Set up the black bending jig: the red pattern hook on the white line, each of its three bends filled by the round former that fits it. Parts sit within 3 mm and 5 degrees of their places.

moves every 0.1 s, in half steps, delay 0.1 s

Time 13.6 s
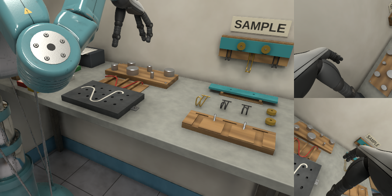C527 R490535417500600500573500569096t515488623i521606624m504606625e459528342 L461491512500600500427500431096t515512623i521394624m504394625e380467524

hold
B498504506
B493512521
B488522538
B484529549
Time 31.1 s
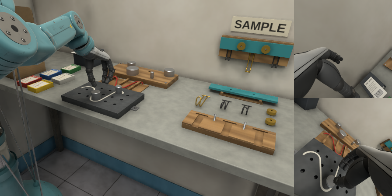C527 R465573435500600500567500574038t514519624i521572626m503572625e444523345 L425491530500600500441500419096t515512623i521394624m504394625e343467528

R581498569500512500500t500490500
R581498569502512499500t500496500m501506500
R581498569502512499500
R581500569500514500500
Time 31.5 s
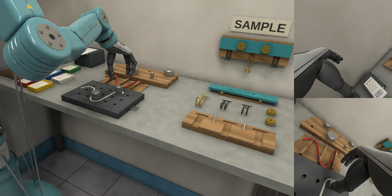C527 R483573449500600500573500569064t515507624i521586626m504586625e451529363 L425491530500600500441500419096t515512623i521394624m504394625e343467528

R581500569500514500500
R581500569502514499500
R581498569502514499500
R581498569501512497500
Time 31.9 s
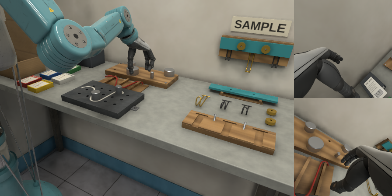C527 R500573464499600500580501561063t515507624i521586626m504586626e457530384 L425491530500600500441500419096t515512623i521394624m504394625e343467528

R581500569501512497500
R583500568501512497500
R580502568502512499500
R572506561502508499500
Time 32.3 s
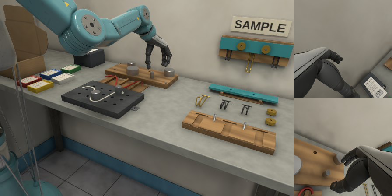C527 R518573479499600499585501553063t515508624i521586626m504586626e461524406 L425491530500600500441500419096t515512623i521394624m504394625e343467528

R560512550501506497500
R537518529501504497500
R517520513
R506516501
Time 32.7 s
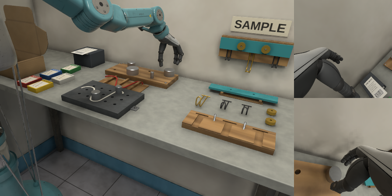C527 R528575488499600500587501550063t515508624i521586626m504586626e462515420 L425491530500600500441500419096t515512623i521394624m504394625e343467528

R502506499
hold
hold
R500514500500502500500t500504500i500499500m500497500
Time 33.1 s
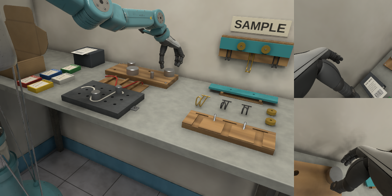C527 R528577488500600500587500550063t515508624i521586626m504586626e462515421 L425491530500600500441500419096t515512623i521394624m504394625e343467528

R500526500t500506500i500497500m500495500
R498532501m500495500
R500528500t500505500i500497500m500495500
R500518500t500504500i500496500m500495500
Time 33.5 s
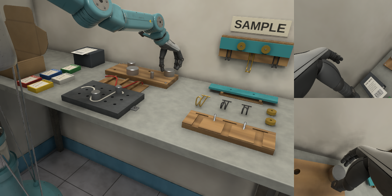C527 R528582488500600500587500549055t515513624i521583626m504581626e461513424 L425491530500600500441500419096t515512623i521394624m504394625e343467528

Rt500504500i500496500m500495500
Rt500504500i500496500m500495500
Rt500499500i500494500m500494500
Rm500494500
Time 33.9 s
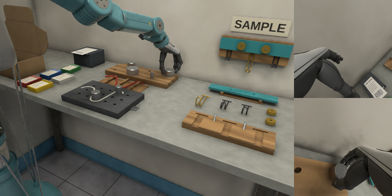C527 R528583488500600500587500549046t515516625i521579626m504576626e461513425 L425491530500600500441500419096t515512623i521394624m504394625e343467528

Ri500494500m500500499
Ri500493499
Ri500493500
Rt500507500i500495499m500496500
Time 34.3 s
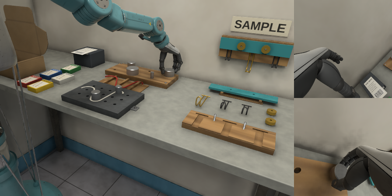C527 R528583489500600500587500549045t515514624i521573626m504575625e461513425 L425491530500600500441500419096t515512623i521394624m504394625e343467528

Rt501519497i500489497m500492499
Rt502530493i499482494m500489497
R500498500t502531492i499480494m500490497
R500486500t502528493i499481495m500490497
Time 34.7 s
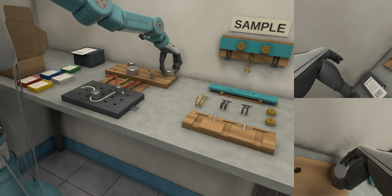C527 R528583488500600500587500549041t515516624i521572625m504572625e461513425 L425491530500600500441500419096t515512623i521394624m504394625e343467528

R500468500t501522495i500485496m500492498
R496442498500502500500t501525495i499483496m500490498
R486426492500504500500t502528493i499481495m501489497
R464428480500506500500t502531492i499479494m501488496e506532437
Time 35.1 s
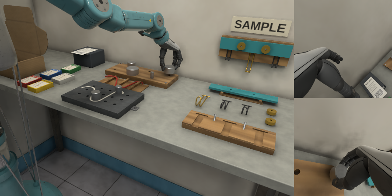C527 R528575488500600500588500548040t515516624i521571625m504572626e462517418 L425491530500600500441500419096t515512623i521394624m504394625e343467528

R439446470500508500500
R418470459500510500500
R406488452500512500500
R400496449500514500500
